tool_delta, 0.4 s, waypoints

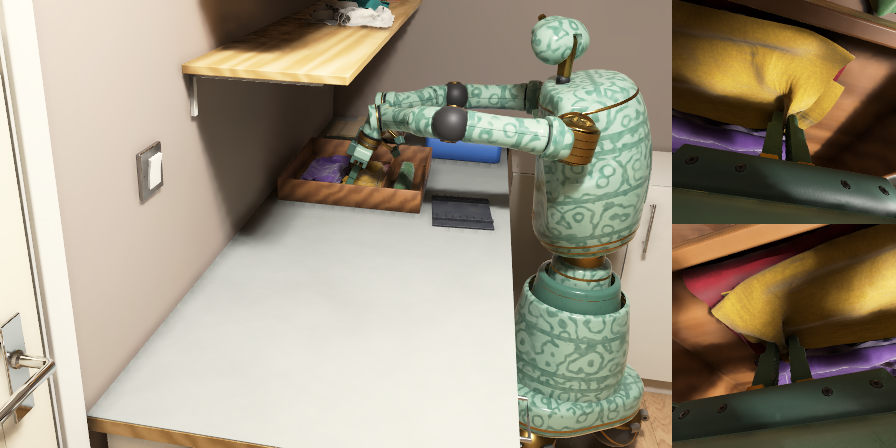R 92 711 2140, -36 93 7, -20 0 -98, 13. L 62 711 1983, -36 93 6, -19 -1 -98, 6. Base. Camera 740, 1 39 92, 100 -3 0

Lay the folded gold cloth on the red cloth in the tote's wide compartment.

R500498500500500499515 L500502500500499500523 B500500500
